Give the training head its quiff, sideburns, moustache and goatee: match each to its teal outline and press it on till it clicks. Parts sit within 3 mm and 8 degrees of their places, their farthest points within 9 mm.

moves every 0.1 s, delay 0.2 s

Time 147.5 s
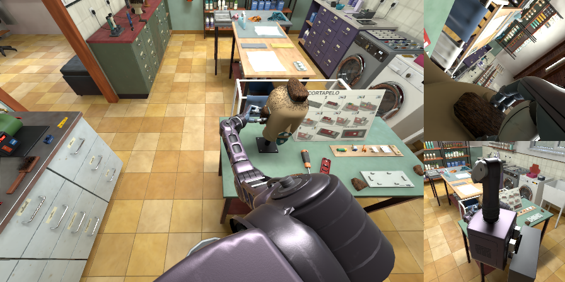C553 R559627385600500502498502600034t513515604i521560605m505562604r492536547l482535542e530618295 E465553

hold
R514498498
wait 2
R508499498500501500500
R501499498
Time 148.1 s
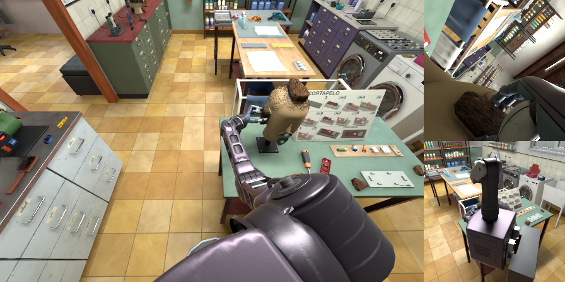C553 R559627384600500502498502600033t513515604i521560605m505562604r492536547l482535542e531618295 E465553

R498498498
R497498498
hold
hold
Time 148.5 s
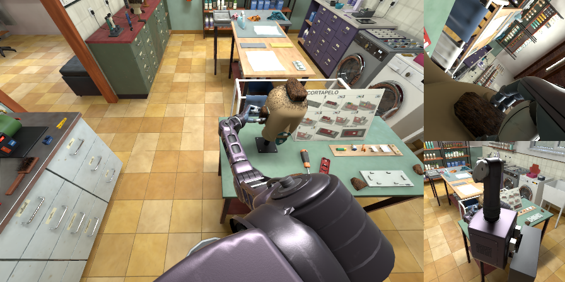C553 R556627385600500502498502600034t513515604i521560605m505562604r492536547l482535542e527617295 E465553

hold
Rt501521495i498490498m500490498
Rt500501500i500499500m500499500
R498499498t500498500i500502500m500502500
Rt500496500i500504500m500504500
Rt500491499i500509500m500509500r500500501l500499501
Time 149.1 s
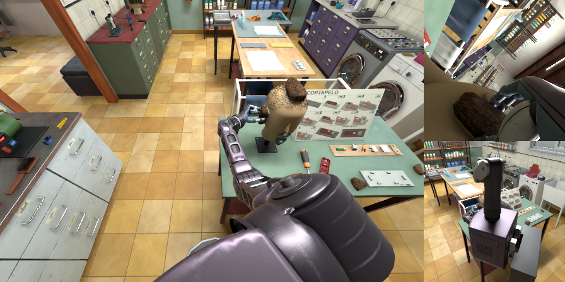C553 R556627385600500502498502600037t514513604i521562605m506564605r492536547l482535542e527617295 E465553

R499499498t499493500i499509500m500510500r500497503l500498504
Rt499496500i499506500m500505500r500498505l500499503
Rt499501501i499502500m500499501r500499503l501499505
Rt500502500r500500502
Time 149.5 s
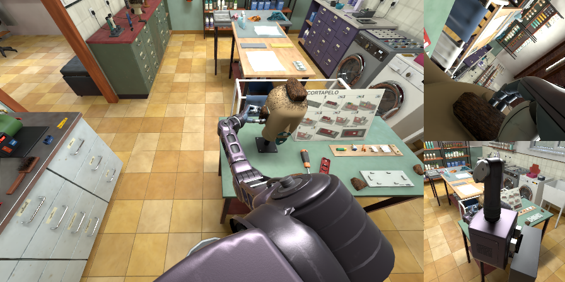C553 R556627385600500501499502600054t513506604i520571605m506573605r492533550l482534545e527617296 E465553

Rr500500502l500499503
Rm500499500l500499502
Rr500500502l500500501
Rr500500502l500500501
R499499499
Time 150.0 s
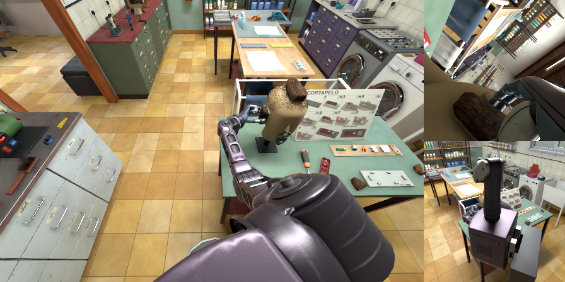C553 R556627384600500501499502600050t513508604i520571605m506570605r492533554l482533550e527617296 E465553

R498499499r500500502
R496499499
R492499499
R487499499
R480499499
R475501498500500501500
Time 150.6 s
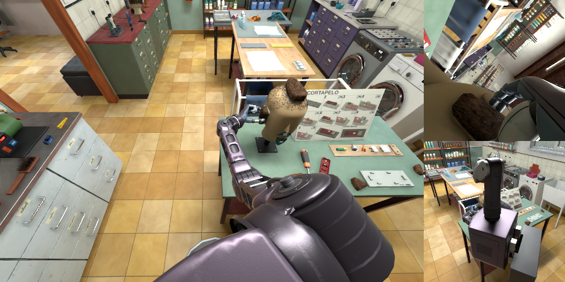C553 R554627385600500501499502600050t513508604i520571605m506570605r492533556l482533550e525617296 E465553

R470511495500498506500
R465520491501496511500
R461528488501494515500
R459530486502494518500
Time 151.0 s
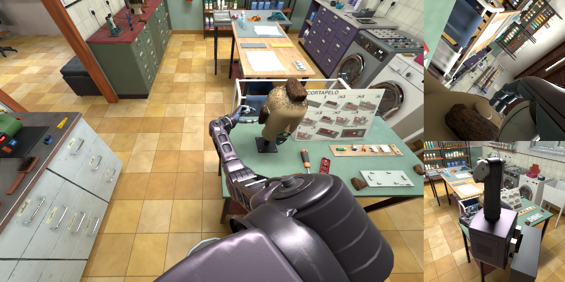C553 R543630383600505503497502600050t513508604i520571605m506570605r492533556l482533550e519617294 E465553

R458530485502495520500
R459530483501495520500
R459529482501496520500
R459526482501496520500e495504487
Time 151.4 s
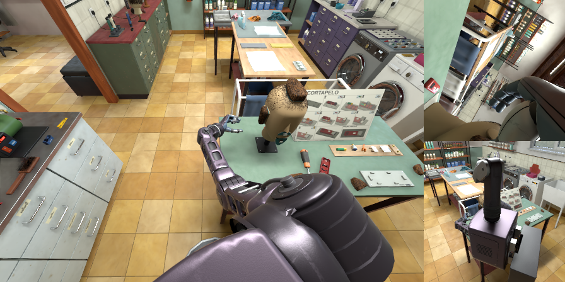C553 R527643379595530511489498599050t513508604i520571605m506570605r492533556l482533550e512619288 E465553

R460523482501497520500e501504490
R462523481501497520500e504504491
R462521480501498520500e502504491
R462519479500499520500e502504491
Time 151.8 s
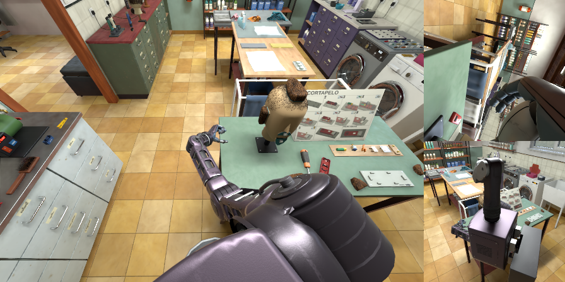C553 R510655372582555516485493599050t513508604i520571605m506570605r492533556l482533550e511621283 E465553

R462517478500500521500e502504491
R463515478500500521500e504503492
R463514476499500521500e504503492
R464512476499500520500e504503493
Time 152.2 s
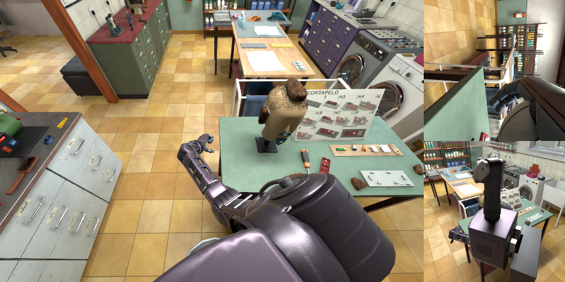C553 R494663363563576518486489598050t513508604i520571605m506570605r492533556l482533550e512622279 E465553

R464511475499500520500e505503493
R464511473498500520500e504503491
R464511470497500520500e504504489
R466512468497500520500e504504487
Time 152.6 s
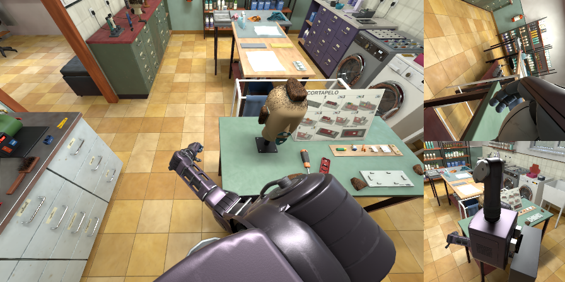C553 R479669353539591516490487599050t513508604i520571605m506570605r492533556l482533550e513623276 E465553

R472514467497499517500e506504487
R479514470496498512500e509503491
R487514476496497507500e508503494
R494511483497497503500e505502495
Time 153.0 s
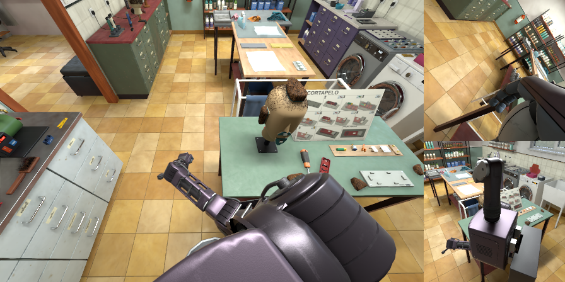C553 R465675340515598512492489599050t513508604i520571605m506570605r492533556l482533550e516625271 E465553

R497507491
hold
hold
hold
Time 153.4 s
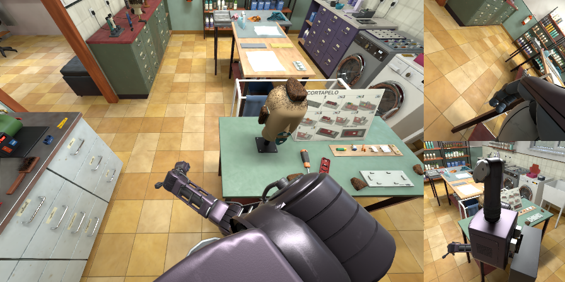C553 R463679335510599509489492599050t513508604i520571605m506570605r492533556l482533550e517625270 E465553

hold
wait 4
B499499500
R500500500 B496495502
B492490504
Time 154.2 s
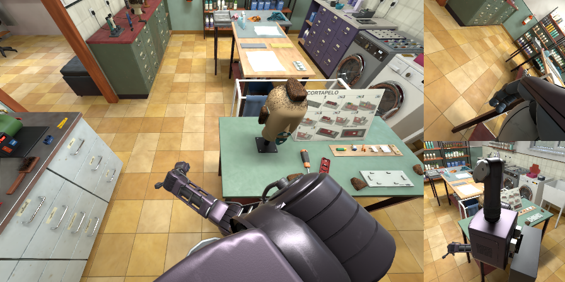C553 R463679335511599509489492599050t513508604i520571605m506570605r492533556l482533550e517625270 E465553

B488484505
R502499499 B484479507
B480473509
B476469510
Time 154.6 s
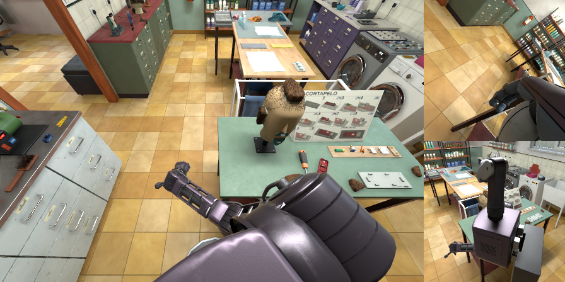C553 R463679335511599509489492599050t513508604i520571605m506570605r492533556l482533550e518625270 E465553

B473464511
B469460513
B467456515
B464452516
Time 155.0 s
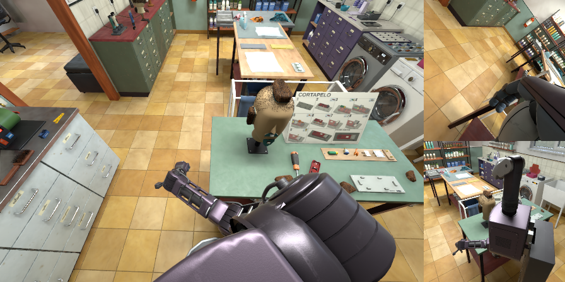C553 R463679335511599509489492599050t513508604i520571605m506570605r492533556l482533550e518625270 E465553

B462450517
B460447518
B458444518
B458443518
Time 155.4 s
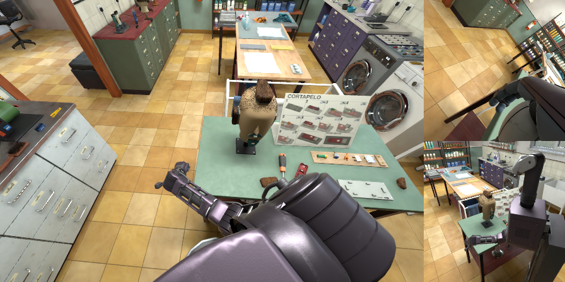C553 R463679335511599509489492599050t513508604i520571605m506570605r492533556l482533550e517625270 E465553

B457442519
B456441520
B456441520
B456442519
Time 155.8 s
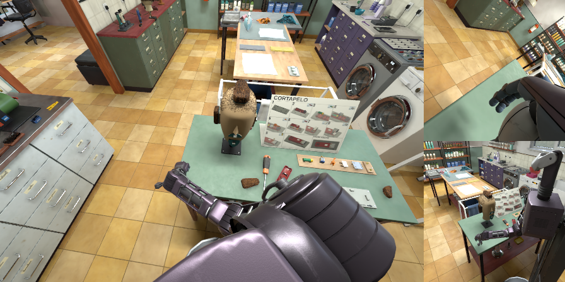C553 R463679335511599509489492599050t513508604i520571605m506570605r492533556l482533550e517625270 E465553

B457443519
B457443519
B459445518
B461447517
